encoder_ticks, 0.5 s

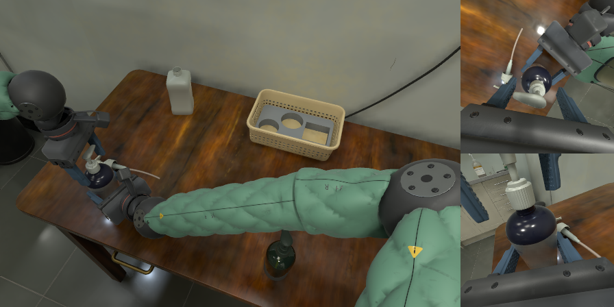R joints 94 -4 -124 108 -39 -27 -49, 481 422 58, 0 95 -31, 100 0 0, 64. L joints 93 90 -98 138 88 -80 -13, 481 422 145, 5 -10 -99, -88 -48 1, 76. Torso joints 595. Base. Camera 346 -75 722, 49 36 -79, 60 -80 0
3115,2000,636,3280,1601,1742,1495,64,3104,3076,932,3621,3045,1135,1895,76,595,0,0,2048

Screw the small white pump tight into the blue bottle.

3116,1999,634,3281,1604,1742,1495,58,3070,3041,970,3622,3026,1061,2595,76,595,0,0,2048
